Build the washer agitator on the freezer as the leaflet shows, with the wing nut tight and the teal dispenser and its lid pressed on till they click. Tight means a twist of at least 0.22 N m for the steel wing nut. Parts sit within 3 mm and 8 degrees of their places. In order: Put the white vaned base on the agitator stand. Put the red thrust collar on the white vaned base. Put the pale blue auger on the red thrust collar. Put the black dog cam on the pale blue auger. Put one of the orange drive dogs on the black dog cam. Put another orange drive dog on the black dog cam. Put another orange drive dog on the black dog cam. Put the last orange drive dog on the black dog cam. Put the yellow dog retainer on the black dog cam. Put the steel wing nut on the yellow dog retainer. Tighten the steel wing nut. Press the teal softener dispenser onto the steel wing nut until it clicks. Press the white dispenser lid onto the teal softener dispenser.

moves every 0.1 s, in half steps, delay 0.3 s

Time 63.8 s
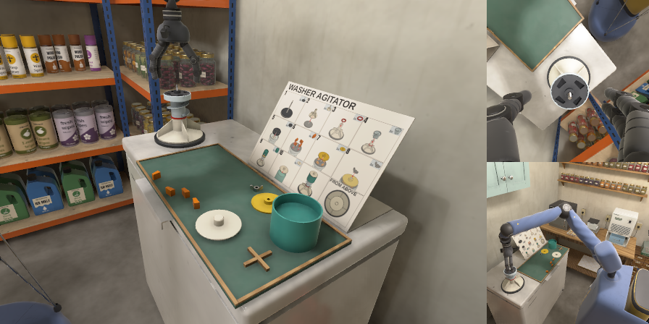C527 R439546509500600500403500525128t500423677i515574678m485574678e423443399

R511518433498524501500t500508500i500488500m500488500e530512443
R514522433498524501500t500509500i500488500m500488500e533518443
R515524435500522500500t500509500i500488500m500488500e531518444
R513524436500522500500t500509500i500488500m500488500
R512526434498522501500t500509500i500488500m500488500
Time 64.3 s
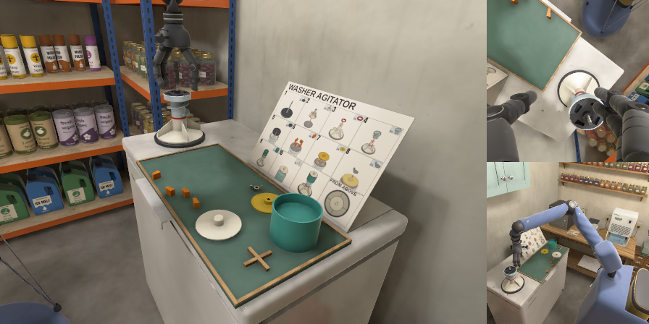C527 R444550490500600500411500546100t500433677i515555678m485556678e429441381

R512526434498522501500t500509500i500488500m500488500
R511526437498524501500t500511500i500488500m500488500
R513528436499524498500t500512500i500488500m500488500e521520446
R514528438500522500500t500512500i500495500m500489500e518518445
R513528436500522500500t500512500i500495500m500494500
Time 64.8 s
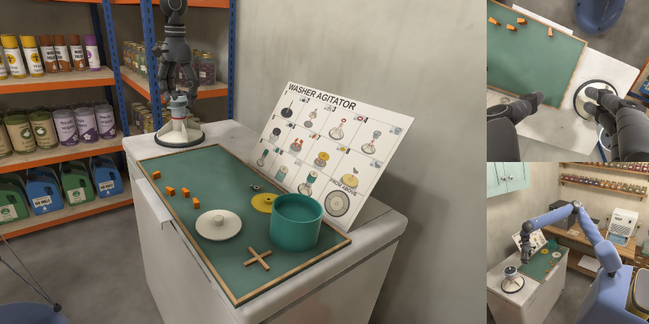C527 R448558471500600500423500564068t500447677i515538678m485539678e437447364

R511530437498522501500t500512500i500496500m500496500
R513530436498524501500t500512500
R514530438500524500500t500504499i500496499m500496499
R512530439499522498500t500513495i500488496m500488496e512526446
R512530439497522499500t500503499i500498499m500498499e508522448
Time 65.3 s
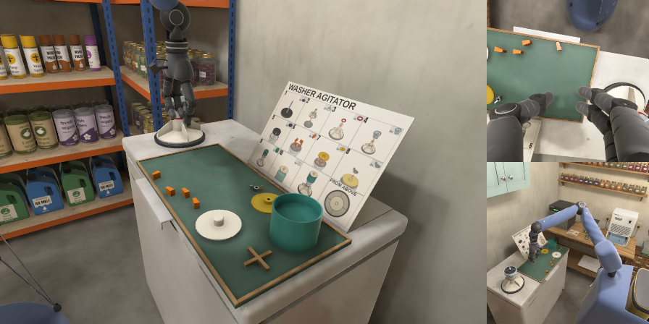C527 R453566453500600500439500579038t500465677i515527678m485526678e443452347

R511532440498524501500t500511497i500493498m500494498e510526447
R511534437500524500500t500497503i500506502m500507502e510530442
R512532439500522500500
R512532439500522500500
R513534440499522498500i500503501
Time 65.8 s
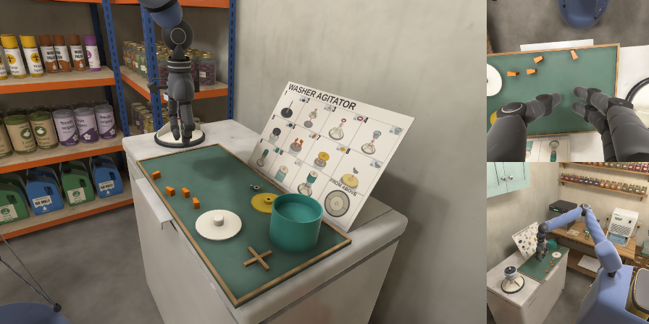C527 R457576435500600500459500591019t500477674i515519676m485519676e446459331

R511534441497522499500e505530450
R512532446498520501500e502526453
R507528455500514500500e502528458
R506522465e505538463
R505516475499502498500e506534474
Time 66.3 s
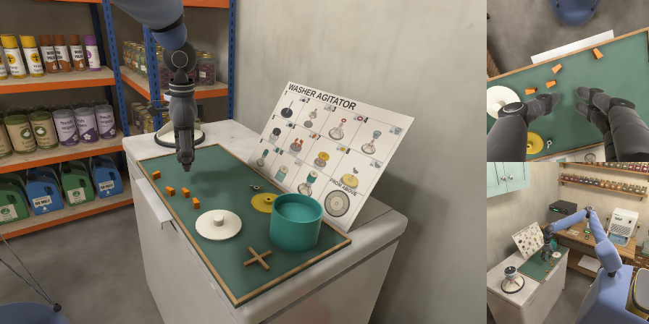C527 R461586418500600500480500598027t500474677i515524678m485524678e447468315

R501512486
R499506494
hold
hold
hold
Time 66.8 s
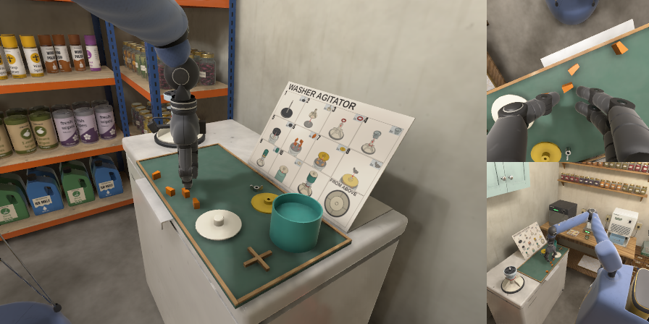C527 R464593409500600500487500599027t500474677i515524678m485524678e448475307

hold
R496496502
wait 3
R493508499t500497500i500503500m500503500
R491522500
R493528499m500502500
R496528500
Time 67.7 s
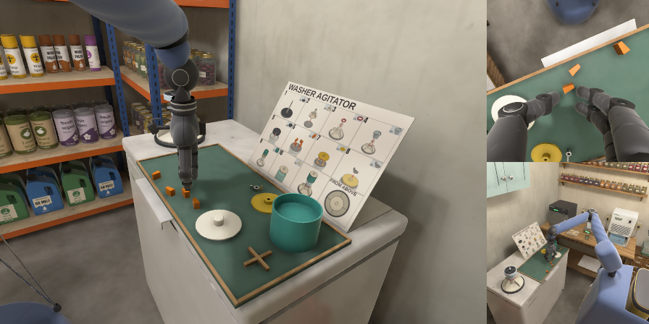C527 R463593409500600500486500599027t500474677i515524678m485524678e448475307

R497520499
R498510501
hold
hold
Rt500505500i500496500m500496500
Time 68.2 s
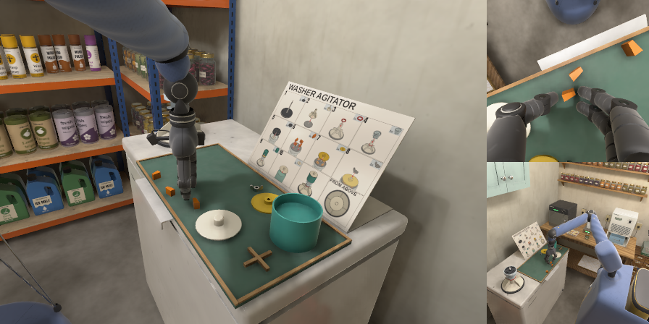C527 R462601408500600500486500599033t500471677i515527678m485527678e450479307

Rt500508500i500493500m500493500
Rt500504499i500497500m500498500
Rt500503500i500497500m500498500
Rt500505500i500495500m500495500
Rt500504500m500495500
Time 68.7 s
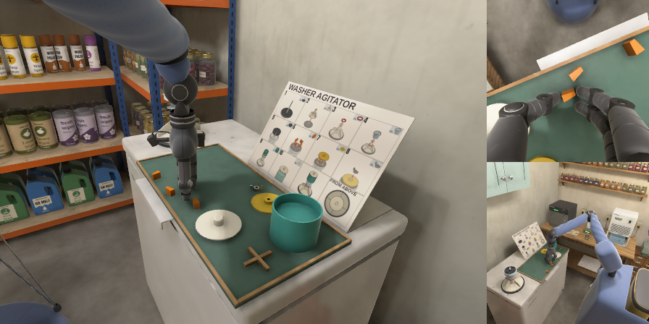C527 R463601409500600500486500599023t500477677i515523678m485523678e450479307

Rt500504500i500495500m500495500
Rt500502499i500498499m500500499
Rt500505498i500496498m500499499
hold
Rt500506498i500494498m500498500
hold
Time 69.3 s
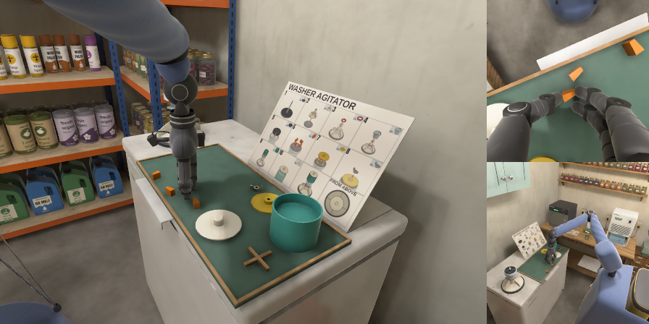C527 R463601409500600500486500599017t500479677i515520679m485518678e450479307

Rt500504499
hold
hold
R496474509e496486505
R495448521e493472513
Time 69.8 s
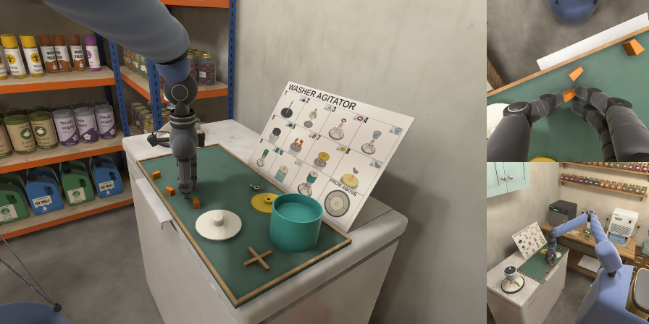C527 R463601409500600500486500599015t500481676i515521678m485516677e450479307

R491432546e496466534
R485432569e499464557
R484434584498498501500e501462572
R485438586e499464573
R485442586e497468574
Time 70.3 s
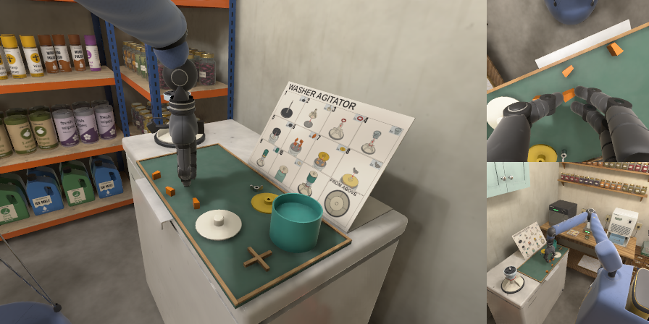C527 R462592414501600500486500599015t500481677i515521678m485516677e449473311

R483442586e495470575
R484442588e490466578
R483444591e475446584
R483446594e472446586
R483448591e478466580
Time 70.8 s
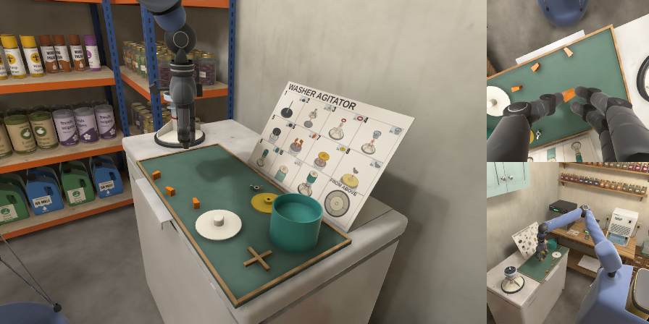C527 R458575438500600499486501599015t500481677i515521678m485516677e447462333

R484448593e480478581
R484452593503498501500e480484581
R483452595e478486585
R483454594e475488589
R481458595e459474593
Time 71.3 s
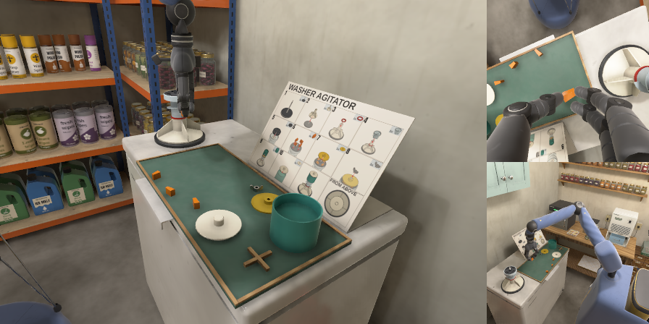C527 R454561463500600499486501599015t500481677i515521678m485516677e440450358

R481460599e446466598
R483462598e452482596
R483468598e461502596
R483482598500500500500e464514601
R483498595e467522598
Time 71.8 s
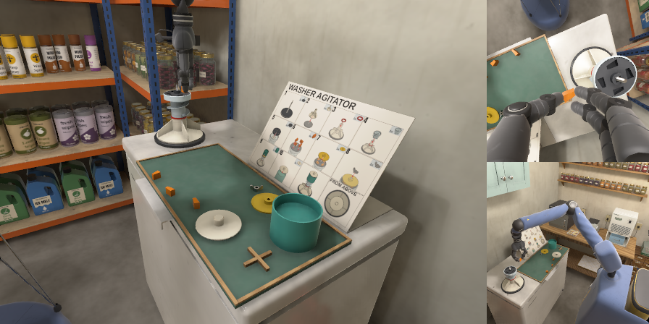C527 R451549490500600500485500599015t500481677i515521678m485516677e429442383

R487528568
R490548540
R494548515
R497536504
R497518499
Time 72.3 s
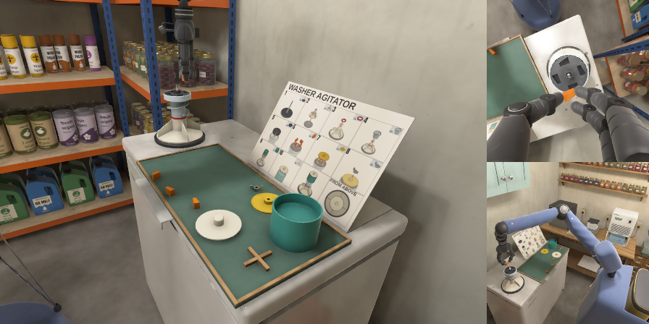C527 R447547516499600499485501599015t500481677i515521678m485516677e419445408

hold
hold
R496498497496502497500
R497498495494506497500
R497498499490504494500
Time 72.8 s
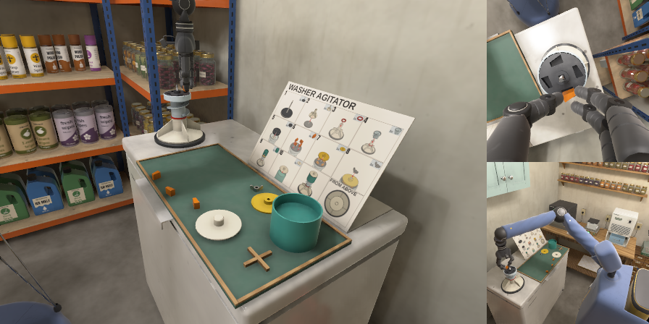C527 R447556518500600500485500599015t500481677i515521678m485516677e422450410

R495500503489500492500
R493502504492500493500
R496502502
R497502499
R497502499
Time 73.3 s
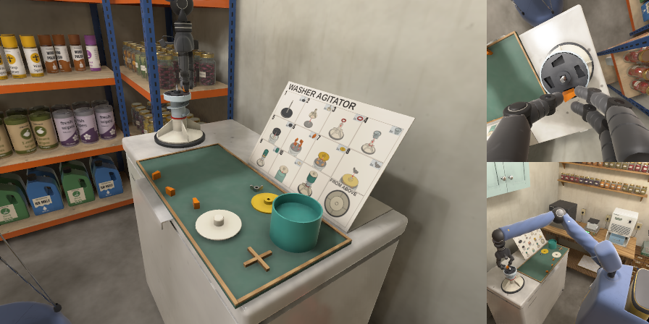C527 R446556517503600493487507599015t500481677i515521678m485516677e418449416

R496502502
R495500503
R493500504
R495498503503500501500
R498500501504500503500
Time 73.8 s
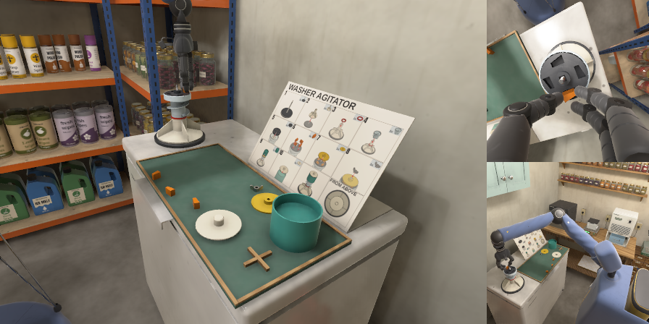C527 R446557517505600492488509599015t500481676i515521678m485516677e417450417

R499500498505500504500
R499500498507500505500e517506482
R498500496507498505500
R498498496
hold
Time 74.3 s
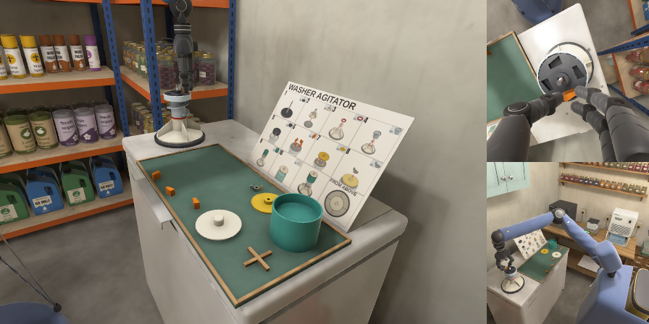C527 R446558518503600494488506599015t500481677i515521678m485516677e419450415

R496498502502500499500
hold
hold
hold
hold
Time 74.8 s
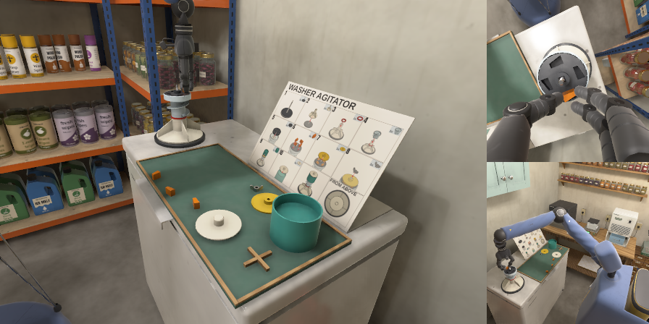C527 R446558517501600498486502599015t500481677i515521678m485516677e421450412

Rt500502499i500496499
Rt500501500i500500501
Rt500498500i500502500m500502500
Rt500497500i500503500m500503500
R496498502t500496500i500504499m500505500
Rt500495500i500505500m500506501
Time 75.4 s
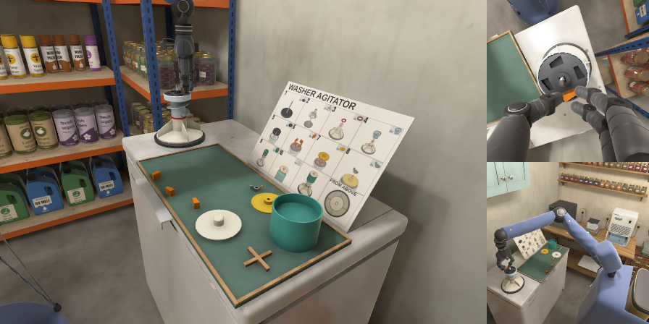C527 R446558517501600498487502599016t500480677i515521679m485516677e421450411

Rm500505501
Ri500501500m500504501
hold
hold
Rm500501500
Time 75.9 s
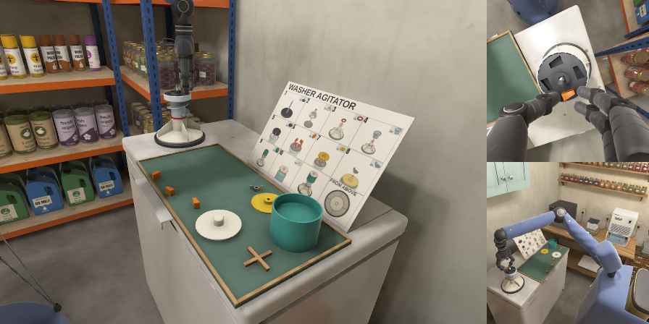C527 R446558517501600498487502599028t500474677i515526678m485523678e421450411

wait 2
R497472499
R498446496t500498500i500502500m500502500
R498438483500498500500i500501500
R498448462500496500500t500498500m500502500
R502470433500496500500
R503496410498494501500e530482420
